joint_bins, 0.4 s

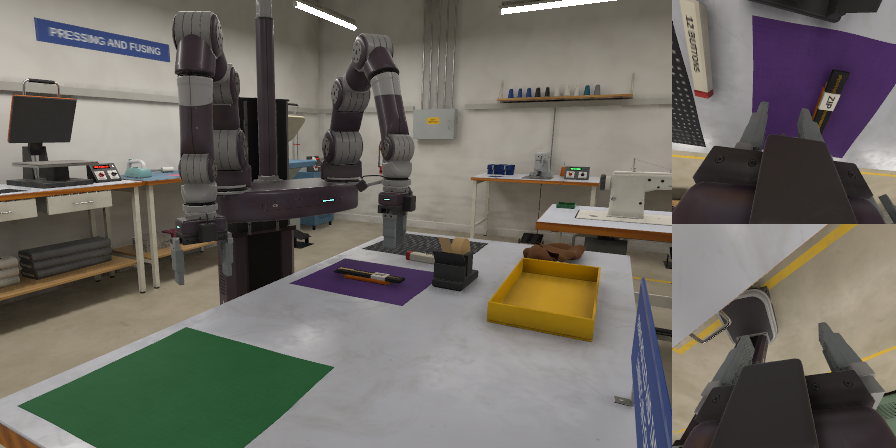R joints 36 16 31 129 1 4 -37, 251 -329 904, 0 0 -100, 0 -100 0, 94. L joints -15 22 23 112 2 24 34, 384 101 941, 0 -1 -100, 36 -93 1, 44. Torso joints 739. Base. Camera 1190 -677 1195, -79 59 -19, 60 80 0

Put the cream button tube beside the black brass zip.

128 128 128 128 128 128 128 255 173 119 132 139 127 124 76 119 128 128 128 128
